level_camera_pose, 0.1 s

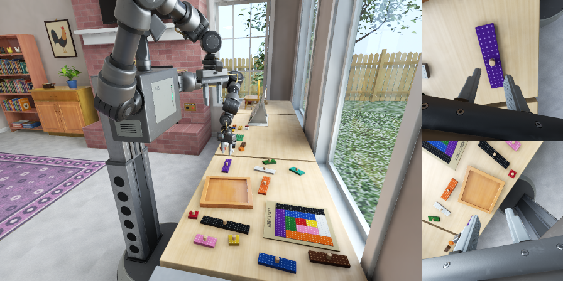R 1 176 846, 0 100 0, -86 0 -50, 44. L 71 561 1210, 0 100 1, -79 -1 61, 39. Base. Camera 1382, -1 37 93, 100 4 0
R500544462500600500414500450044 L518640553500600501421499561039 B500500500

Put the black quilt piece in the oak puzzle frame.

R500544462500600500400500492028 L518645553500600501421500561028
